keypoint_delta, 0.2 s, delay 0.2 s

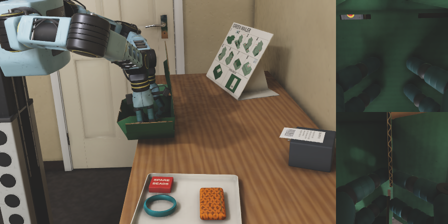R -89 492 1207, 11 99 1, 4 0 -100, 0, tips 20 -8 131, 19 7 124, -19 3 125, -19 -12 131. L -91 518 1372, 1 100 0, 100 -1 1, 29, tips 19 24 130, 19 -21 129, -19 -22 129, -19 23 130. Base. Camera 534, -2 34 94, 100 5 0

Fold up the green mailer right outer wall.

R502505506499500492499498492t498508496i500494497m500493497r500508497 L500510501510500502488499502t500504501i500493502m500495502r500505502 B500500500
